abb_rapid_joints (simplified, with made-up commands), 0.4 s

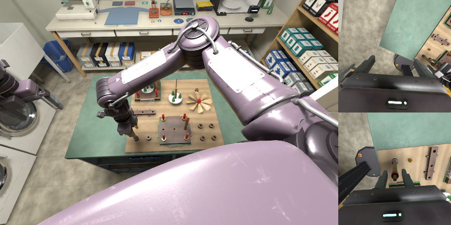R joints 92 2 -116 87 -64 3 106, 433 37 134, 0 0 -100, 93 -36 0, 40. L joints 125 42 -131 90 -75 25 132, 532 294 322, 0 0 -100, 0 -100 0, 110. Torso joints 897. Base. Head -23 59. Camera 120 -25 733, 48 -21 -85, -39 -92 0
T_ROB_R: MoveAbsJ [92.1,2.3,-115.7,86.6,-64.4,3.2,105.5], v10, fine, tool0;
T_ROB_R: g_MoveTo 39.6;
T_ROB_L: MoveAbsJ [125.3,42.4,-130.6,90.2,-74.6,25.0,132.1], v10, fine, tool0;
T_ROB_L: g_MoveTo 110.0;
Set_torso [897.3];
Set_base [0.0,0.0,0.0];
Set_head [-23.2,58.5];

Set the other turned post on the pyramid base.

T_ROB_R: MoveAbsJ [92.2,2.1,-115.6,86.4,-64.5,3.4,105.4], v10, fine, tool0;
T_ROB_R: g_MoveTo 8.6;
Set_base [0.0,0.1,0.0];
Set_head [-23.1,58.5];
